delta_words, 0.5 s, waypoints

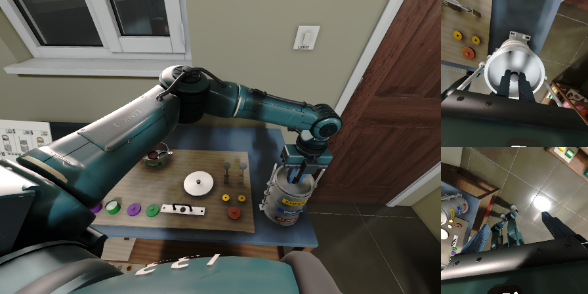R 448 234 0, -1 100 0, 62 1 -78, 110. L 224 432 324, 0 100 0, 100 0 -3, 17. Base. Head 23 43. Camera 614, 0 68 73, 100 0 0

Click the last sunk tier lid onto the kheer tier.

L down 21 close 17 B500500500 E499500
